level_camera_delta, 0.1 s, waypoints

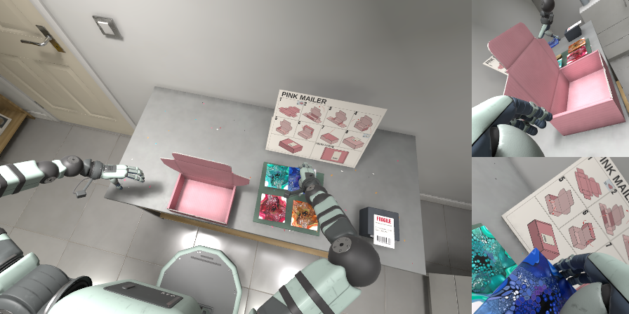R 258 897 280, 1 100 4, 15 -4 99, 81, tips 12 -22 98, 18 95 101, 3 96 102, -10 96 98. L -399 853 252, 24 95 -19, -94 18 -30, 78, tips 12 6 105, 17 -84 105, 4 -85 106, -11 -85 102. Base. Camera 1819, 0 92 39, 100 0 0

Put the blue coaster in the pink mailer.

R466458494499488501499t498506502i500489503m501497501r500498501 L500501500499500500501t500500500i500500500m500500500r500500500 B500500500
